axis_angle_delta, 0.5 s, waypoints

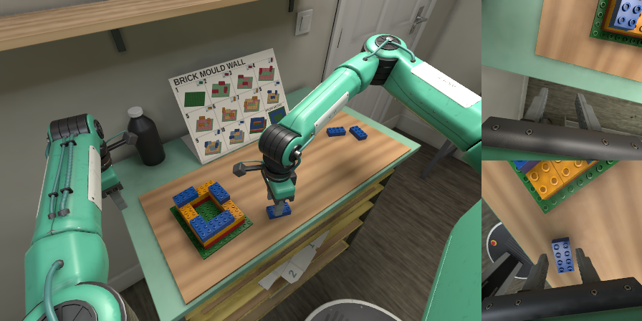R 490 -19 59, -1 0 -100, 83 -56 -1, 44. L 787 258 109, 0 0 -100, -98 18 0, 44. Camera 287 315 600, 50 -52 -70, -74 -67 -4

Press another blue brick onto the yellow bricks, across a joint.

right position: 0.1 0.1 -2.3; rotation: 0.47 -0.16 0.87 0.1
left position: -0.1 0.1 0.0; rotation: 0.93 0.03 0.37 0.2
